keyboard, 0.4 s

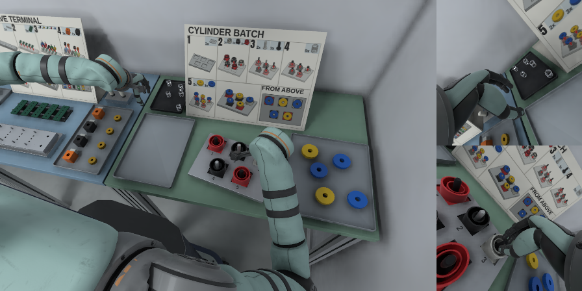R 86 600 361, 0 100 0, 22 0 98, 11, tips 13 27 105, 20 51 106, 6 51 105. L -295 553 573, -1 100 -1, -9 -1 -100, 45, tips 13 -11 104, 20 -69 106, 5 -68 105. Base. Camera 661, -7 83 55, 100 8 0

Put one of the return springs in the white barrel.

R> d33 r53 s7 e4 z22 thumb 0 -7 0 index 0 8 0 middle 0 8 0 L> d34 f25 w76 e6 x6 thumb 0 -2 0 index 0 1 0 middle 0 4 0
